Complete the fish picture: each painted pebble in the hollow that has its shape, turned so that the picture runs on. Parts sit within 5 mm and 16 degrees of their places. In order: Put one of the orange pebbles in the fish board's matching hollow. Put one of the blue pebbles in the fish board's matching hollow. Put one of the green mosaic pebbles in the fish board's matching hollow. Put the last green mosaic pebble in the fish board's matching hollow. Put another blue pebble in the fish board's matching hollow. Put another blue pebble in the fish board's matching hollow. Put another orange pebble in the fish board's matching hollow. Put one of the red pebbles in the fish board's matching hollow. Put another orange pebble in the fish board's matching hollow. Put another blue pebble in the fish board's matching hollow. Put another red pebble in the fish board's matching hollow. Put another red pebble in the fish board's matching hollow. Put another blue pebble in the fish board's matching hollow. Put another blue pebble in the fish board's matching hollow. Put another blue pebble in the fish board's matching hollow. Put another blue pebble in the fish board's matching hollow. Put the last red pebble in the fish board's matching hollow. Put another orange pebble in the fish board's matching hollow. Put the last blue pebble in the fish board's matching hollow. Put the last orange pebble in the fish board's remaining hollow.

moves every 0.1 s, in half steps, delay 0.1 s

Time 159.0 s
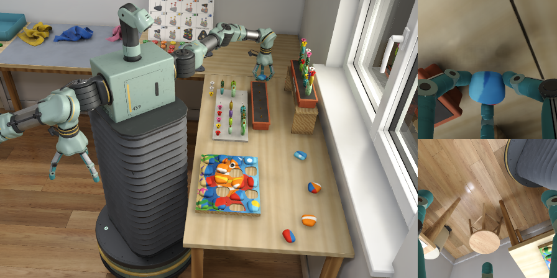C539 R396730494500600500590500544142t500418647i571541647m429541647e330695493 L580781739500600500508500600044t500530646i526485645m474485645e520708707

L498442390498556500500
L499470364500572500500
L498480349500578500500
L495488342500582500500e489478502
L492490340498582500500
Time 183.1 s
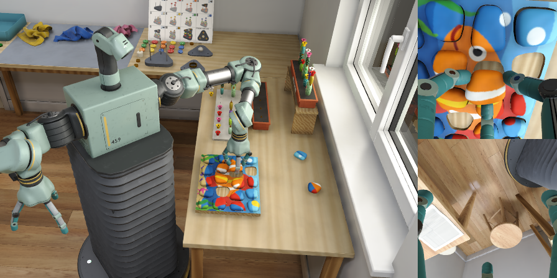C539 R384730443500600500590500544142t500418647i571541647m429541647e318695443 L533781555500600501587500549046t500530646i528484647m474484646e544708622

L502502502498498500500
L504510501
L504520503500496500500
L502524500
L502524500
L500520500
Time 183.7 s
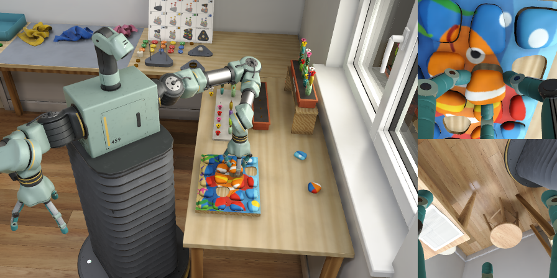C539 R384730443500600500590500544142t500418647i571541647m429541647e318695443 L533784555500600500586500550046t500530646i528484647m473484646e544708622

hold
hold
hold
hold
Lt500495498i492504498m507504498
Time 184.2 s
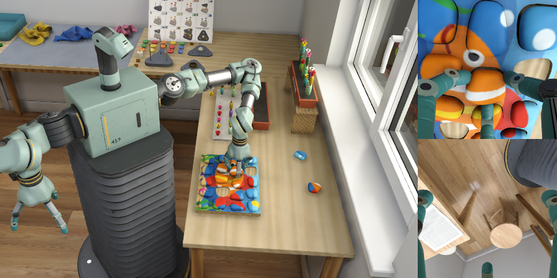C539 R384730443500600500590500544142t500418647i571541647m429541647e318695443 L534787554500600500586500550046t500531646i528484647m473484646e544709621

L500500502t500499500i500500501m501500500
L500488502t500501500i501499500m499499500
L498470502t500501500i501499500m499499500
L519452510498490500500
L554446525498470500500t500501500
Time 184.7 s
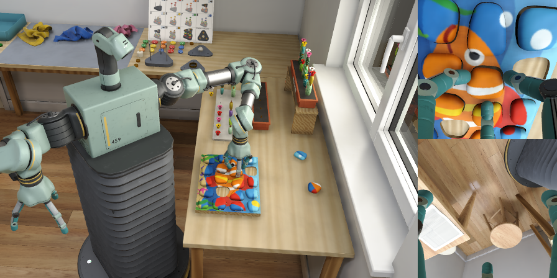C539 R384730443500600500590500544142t500418647i571541647m429541647e318695443 L534786555500600501586500550048t500532646i529484647m472484646e544709622

L594454542500450500500t500501500m499500500
L620470553500436500500e473468544
L635486560500428500500e480482533
L641496561500426500500
L641500563500424500500
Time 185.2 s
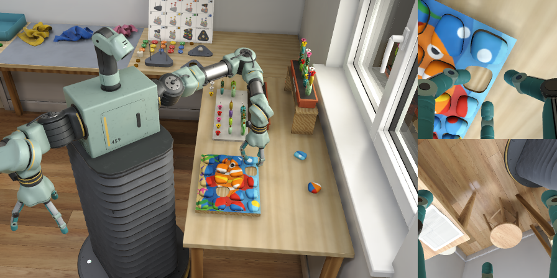C539 R384730443500600500590500544142t500418647i571541647m429541647e318696443 L555778564499600500560500580050t500533646i529483647m471484647e539702630

L641502563500426498500
L641504563500426498500
L641504561500426498500
L639508561500426498500
L637514561500426498500
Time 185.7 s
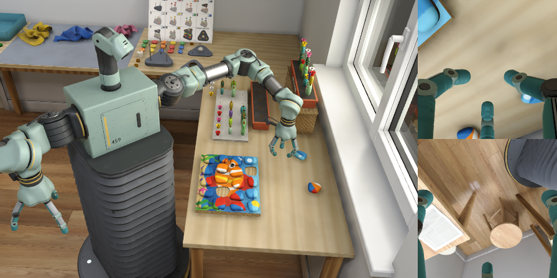C539 R384730443500600500590500544142t500418647i571541647m429541647e318695443 L585779577499600500510500600050t500533646i529483647m471484647e540703629

L618518555500436498500
L590520541500450498500
L556516527502468498500
L526508513
hold
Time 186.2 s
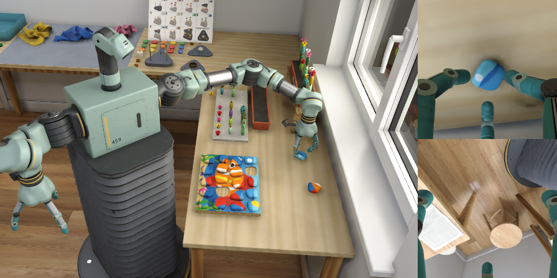C539 R384730443500600500590500544142t500418647i571541647m429541647e318695443 L606783586499600500471500596050t500533646i529483647m471484647e545709620

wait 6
L498496500
hold
hold
L500506502t500505500i504498500m495497500
L499516506498498500500
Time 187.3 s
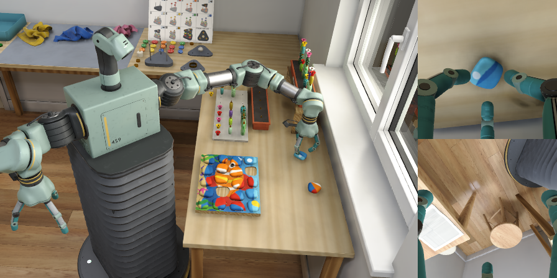C539 R384730443500600500590500544142t500418647i571541647m429541647e318695443 L607783586500600500470500595050t500533646i529483647m471484647e546710618

L499530508
L497538507t500502500
L497538504
L498530502
L498518500
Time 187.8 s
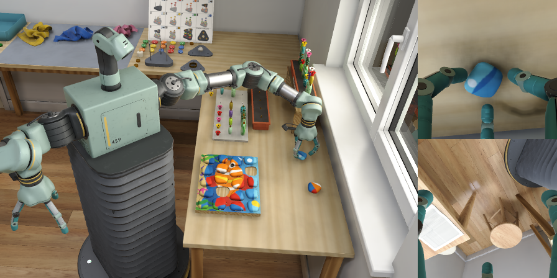C539 R384730443500600500590500544142t500418647i571541647m429541647e318695443 L607789587500600500469500595060t500538646i533481647m466481647e546711618

hold
hold
hold
Lt500496500i496502500m504502500
Lt500489500i491505500m510506500
Lt500497499i495503499m505503499
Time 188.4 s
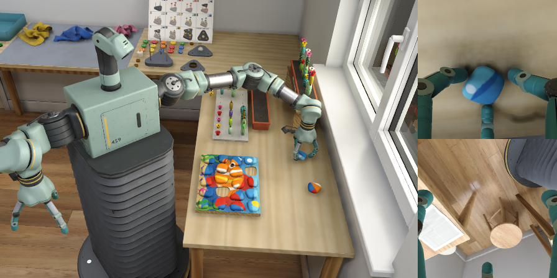C539 R384730443500600500590500544142t500418647i571541647m429541647e318695443 L607792587500600499469500595060t500538646i532481647m467481647e546712617

Lt500494498i490506497m509505497
Lt500492497i486508494m513507495
Lt500490497
L498492502
L498476502m512505496
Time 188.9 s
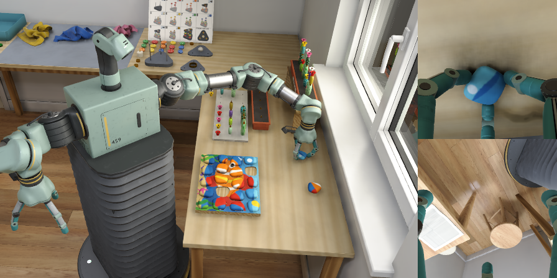C539 R384730443500600500590500544142t500418647i571541647m429541647e318695443 L607792587500600500469500595048t500532646i528485646m472485646e546712617

L494456499500506500500
L478448490500538500500
L459450480500576498500
L442462473500604498500
L437470470500616500500
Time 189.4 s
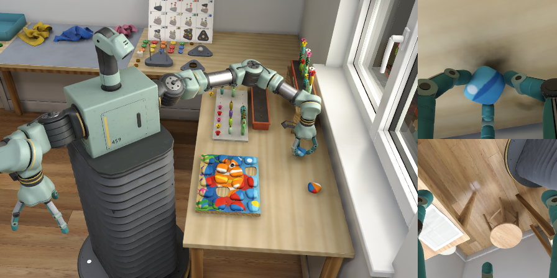C539 R384730443500600500590500544142t500418647i571541647m429541647e318695443 L604785586500600500487500599048t500532646i528485646m472485646e545709620

L435478469500618500500
L437482470500620500500
L437484470500620500500
L436486472500620500500
L437488470500620500500
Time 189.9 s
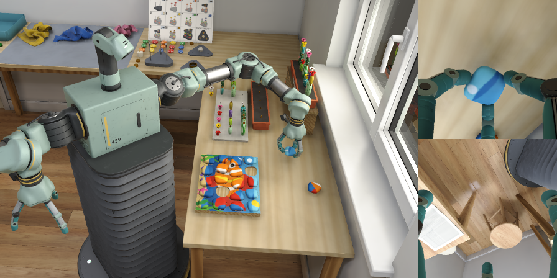C539 R384730443500600500590500544142t500418647i571541647m429541647e318695443 L593781580500600500560500580048t500532646i528485646m472485646e541704626

L437488470500620500500
L437488470500620500500
L437490470500620500500e497500507
L437490470500620500500e499502506
L437492470500622500500e500504502
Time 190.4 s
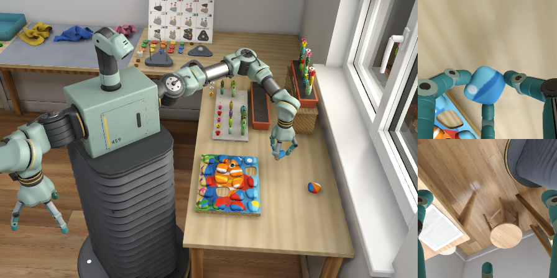C539 R384730443500600500590500544142t500418647i571541647m429541647e318696443 L579779573500600500600500496048t500532646i528485646m472485646e540702629

L437492470500622500500e500502500
L434494471500620502500
L435494469500620502500
L437494470500620500500
L437496470500620500500
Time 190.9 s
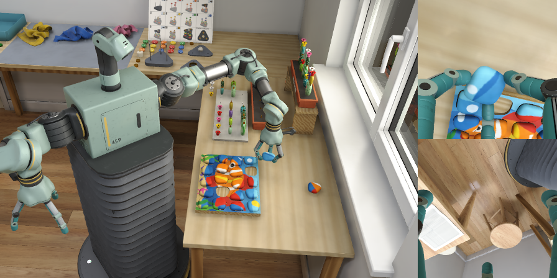C539 R384730443500600500590500544142t500418647i571541647m429541647e318696443 L565778566500600500560500420048t500532646i528485646m472485646e539702629

L437500470500620500500
L438504472500618500500
L440506472500614500500
L452510477500594500500
L463514483500568500500
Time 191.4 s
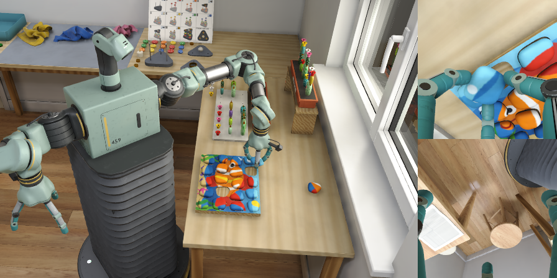C539 R384730443500600500590500544142t500418647i571541647m429541647e318696443 L552779560500600500478500402048t500532646i528485646m472485646e541704627

L480510490500538500500
hold
hold
hold
L498504502498504500500
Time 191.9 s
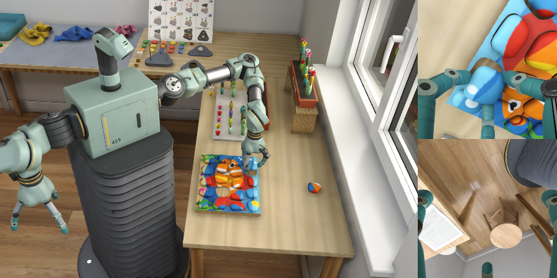C539 R384730443500600500590500544142t500418647i571541647m429541647e318696443 L548781557500600500449500414048t500532646i528485646m472485646e542706625

L498510502498508500500
L498520502500510500500
L500524502500508500500
L500524502i488508496
L500520502500502500500
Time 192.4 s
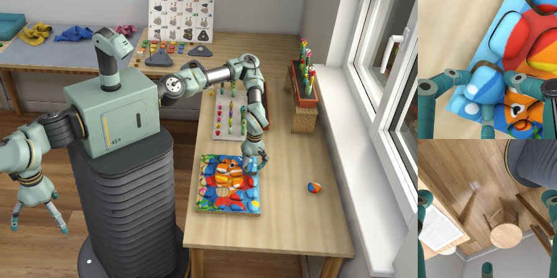C539 R384730443500600500590500544142t500418647i571541647m429541647e318696443 L548785557500600500445500417048t500532646i528485646m472485646e543706625

hold
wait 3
L498498502t500496499i494504498m506502498
Lt500499500i499500500m501500500
Lt500502500i501499500m499499500
Li501499500m499499500
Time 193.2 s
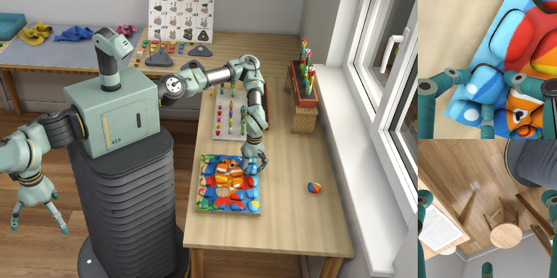C539 R384730443500600500590500544142t500418647i571541647m429541647e318696443 L548787557500600500444500417049t500532646i529485646m472484646e543707624

L500488500i502499500
L500472500m499499500
L515456495500502500500t500501500i501499500m498499500
L546446484500504500500t500501501
L581454472500506500500t500501501i500499500m499499501
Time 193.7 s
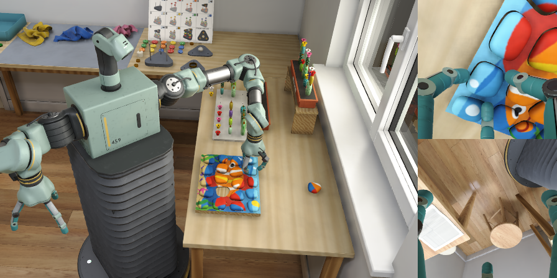C539 R384730443500600500590500544142t500418647i571541647m429541647e318696443 L548784557500600500444500417052t500534646i530483646m471483646e543706625

L607468461500508500500t500501501
L620486456500510500500e532532439
L627496453500510500500e534530427
L629500453500510498500
L629502453500510498500
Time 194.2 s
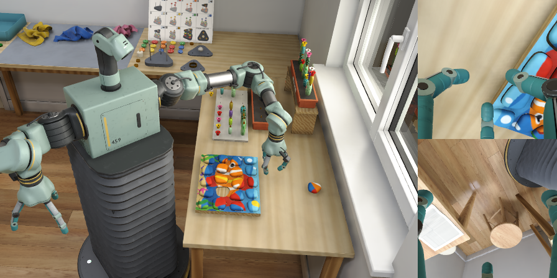C539 R384730443500600500590500544142t500418647i571541647m429541647e318695443 L567778550499600500440499420055t500535647i530483646m469482647e547711615

L629506455500512498500
L627510455500512498500
L609516462500510498500
L583518471
L550516483500504498500
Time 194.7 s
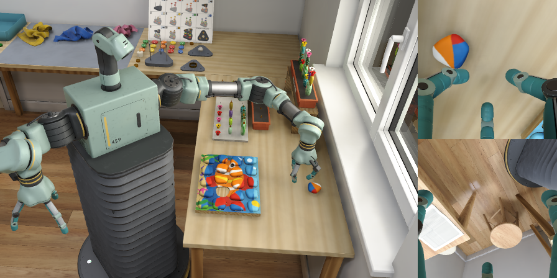C539 R384730443500600500590500544142t500418647i571541647m429541647e318695443 L597780539499600500433499426055t500535647i530483646m469482647e554716595

L525508495
L508502500
hold
hold
hold
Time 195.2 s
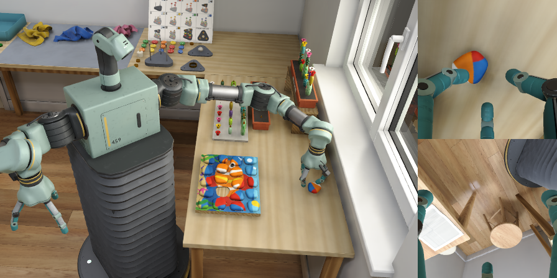C539 R384730443500600500590500544142t500418647i571541647m429541647e318695443 L604783537499600500432500427055t500535647i530483646m469482647e555718588

L506500499498504498500t500504500i504498500m497498500
L514504499499508496500m496498500
L527510499497514493500
L531516498498516491500
L527528499499514494500
L516534499
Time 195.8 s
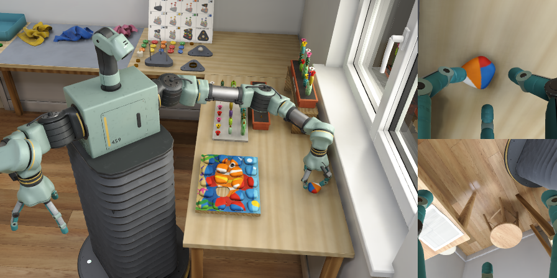C539 R384730443500600500590500544142t500418647i571541647m429541647e318695443 L607785537502600499427501431062t500539647i534481647m466480647e555719586

L506536499500504498500
L502530500
hold
hold
L498500502
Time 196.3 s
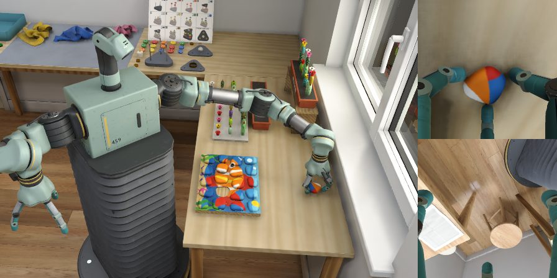C539 R384730443500600500590500544142t500418647i571541647m429541647e318695443 L610792536504600499425502434063t500539647i534481647m466480647e555722583

hold
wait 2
Lt500491500i493504500m508504500
Lt500498500i498501500m503501500
Lt500494498i493504498m508504498
Lt500491497i488507496m512507496
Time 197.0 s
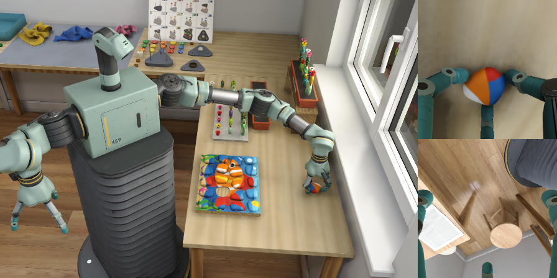C539 R384730443500600500590500544142t500418647i571541647m429541647e318695443 L610792536504600499425502434055t500535647i531482647m470482647e555722583

Lt500488496i485508495m515509495
Lt500489497m513508496
L498486502
L496470501
L474452499
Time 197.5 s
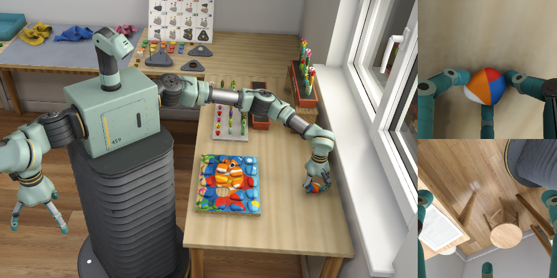C539 R384730443500600500590500544142t500418647i571541647m429541647e318695443 L610791536504600499425502434049t500533646i528484645m472484646e555722583

L433442498498496500500i489508496
L393444494498492500500
L365454493500488502500
L351466490500488502500
L346474487501488504500
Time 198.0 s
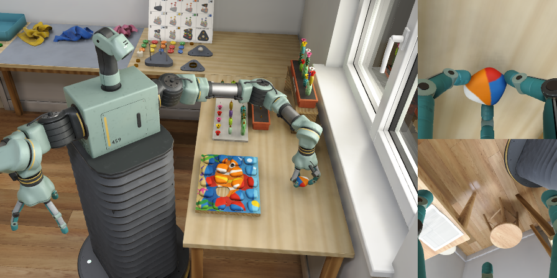C539 R384730443500600500590500544142t500418647i571541647m429541647e318695443 L596782535505600498427502432049t500533646i528484645m472484646e554717595

L344482487501488504500
L344484487501486504500
L343488489501486504500
L343488489499486506500
L344490487499488506500
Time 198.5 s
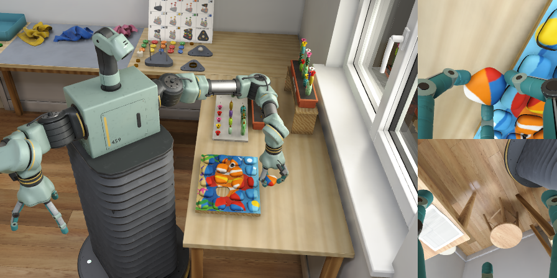C539 R384730443500600500590500544142t500418647i571541647m429541647e318695443 L560778532503600500435502424049t500533646i528484645m472484646e552716602

L344494487499488504500
L344500487501488504500
L348506487501486504500
L368512489501488504500
L400518493500492502500
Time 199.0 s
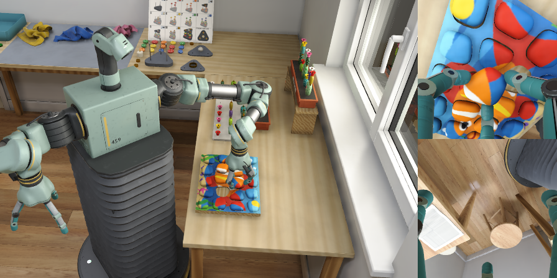C539 R384730443500600500590500544142t500418647i571541647m429541647e318695443 L528778529501600500442500419049t500533646i528484645m472484646e553720596

L440518497
L470510498
L490504500500498502500
hold
L500498502
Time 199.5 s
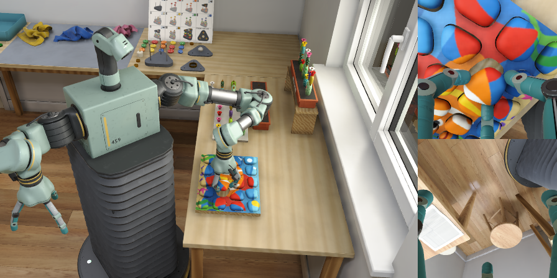C539 R384730443500600500590500544142t500418647i571541647m429541647e318695443 L517781528500600500444500417049t500533646i528484645m472484646e553726588

L500496502500500500500
hold
L500498502500502500500
L500508500500512500500
L500518500500522500500
L500526500500522498500
L500528500
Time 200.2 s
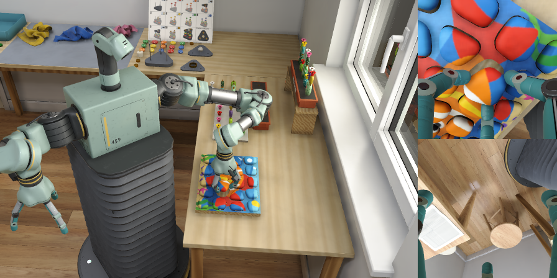C539 R384730443500600500590500544142t500418647i571541647m429541647e318695443 L518782528500600500440500420049t500533646i528484645m472484646e553726588

L500518502
L500508502500502500500
hold
L500498502
hold
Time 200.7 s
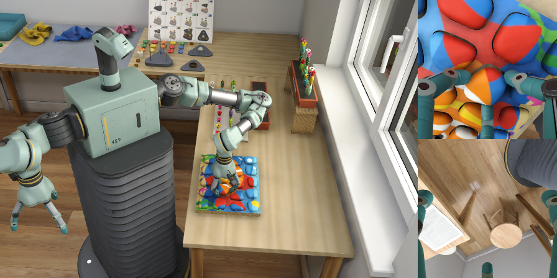C539 R384730443500600500590500544142t500418647i571541647m429541647e318695443 L518786528500600500435500424049t500533646i528484645m472484646e553728588

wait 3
L500498502
hold
hold
L500498502t500495499i494504499m507503498
Lt500501500i499500500m501500500
L500492502t500502500i501499500m499499500
L500480502m499500500
L500462502m497499500
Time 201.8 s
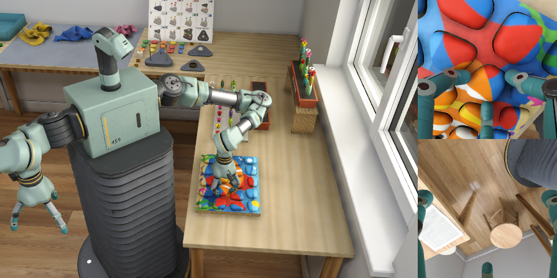C539 R384730443500600500590500544142t500418647i571541647m429541647e318695443 L518786528500600500435500424051t500534646i528484646m472483646e553728588

L500440502i502499500
L500430502t500501501i502499501
L498428502
L498446502
L500468502
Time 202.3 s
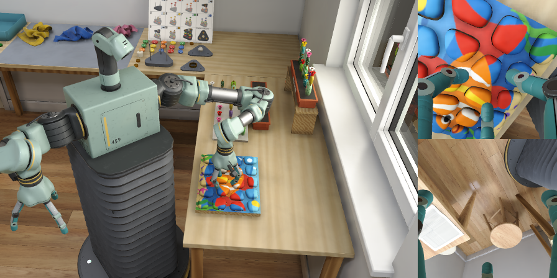C539 R384730443500600500590500544142t500418647i571541647m429541647e318695443 L518774528500600500435500424055t500536647i531482646m469482646e554722587

L500486502
hold
hold
hold
L511484504498486500500t500508500i507496500m493496500
L527466509498468500500t500517500i514492500m485491500
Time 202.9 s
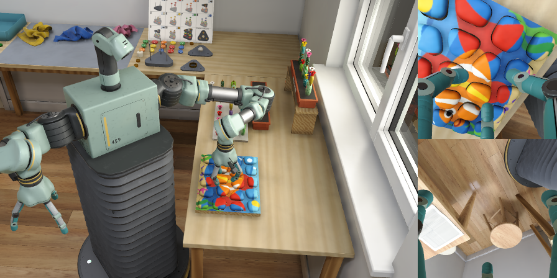C539 R384730443500600500590500544142t500418647i571541647m429541647e318695443 L518772528500600500435500424056t500536647i531482647m469482646e555720587

L554436516500440500500t500524500i521488500m479488500
L576412520500416500500t500527500i524486500m476486500
L591394525500398500500t500525500i525486500m475486500
L597386526500390500500t500520500i521488499m479488500
L597384526500390500500
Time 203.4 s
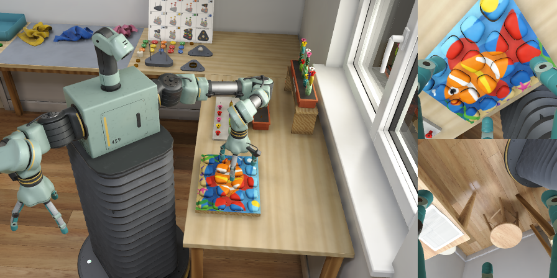C539 R384730443500600500590500544142t500418647i571541647m429541647e318695443 L531756531500600500482500402126t500571647i562465648m438465647e554713595

L593390526500394500500t500508499
L576410520500412500500t500506499
L554434516500436500500t500503499
L529462510500464500500
Lt500499500
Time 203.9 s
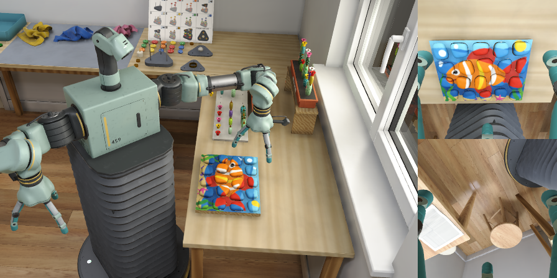C539 R384730443500600500590500544142t500418647i571541647m429541647e318695443 L548737535500600500546500411142t500583646i571459646m429459647e553704600

hold
hold
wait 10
L500496502
hold
hold
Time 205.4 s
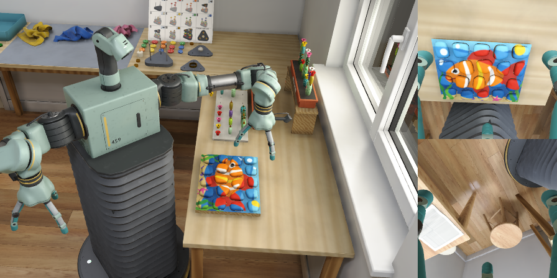C539 R384730443500600500590500544142t500418647i571541647m429541647e318695443 L549736535500600500549500413142t500582646i571459646m429459647e553704601

done
